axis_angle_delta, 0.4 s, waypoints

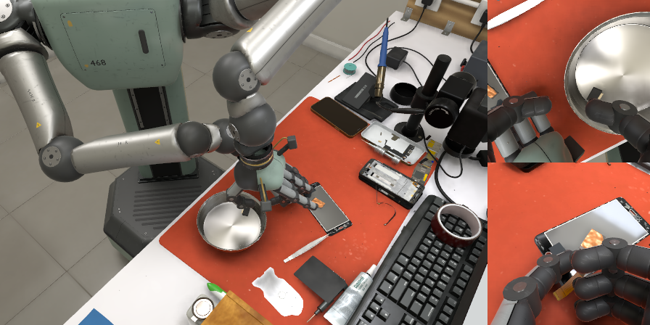R 417 406 17, 26 77 -59, 96 -16 21, 0, tips 0 0 145, 23 11 108, 0 12 108, -23 11 108. L 495 291 84, 3 10 -99, -6 -99 -11, 28, tips 0 24 129, 23 -102 130, 0 -22 131, -23 -99 132. Camera 920 203 738, -64 7 -77, 11 99 0

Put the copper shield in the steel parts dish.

right position: 0.0 0.0 -0.3; rotation: -0.97 0.25 0.00 0.4; thumb: 0.0 -0.3 0.1; index: 0.0 0.0 0.1; middle: 0.0 0.0 0.0; ring: 0.0 0.0 0.1
left position: -0.4 6.8 -0.5; rotation: -0.19 0.05 0.98 25.4; gripper: 2.9; thumb: 0.0 0.1 0.0; index: 0.0 -0.2 -0.1; middle: 0.0 0.0 0.0; ring: 0.0 -0.3 -0.3
